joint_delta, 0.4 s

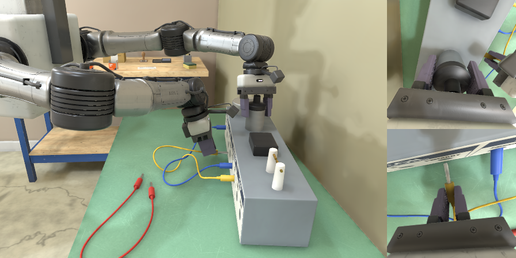R joints 90 26 -101 99 69 -71 70, 571 -70 881, 34 5 -94, 14 -99 0, 14. L joints 97 0 -99 41 109 -76 -32, 695 -25 986, 9 -24 -97, -95 -31 0, 52. Torso joints 255. Base. Camera 660 -810 1253, -16 91 -39, 98 18 1

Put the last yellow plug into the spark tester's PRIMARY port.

R497489505468507504477486 L501500501499501498499490 B500500500
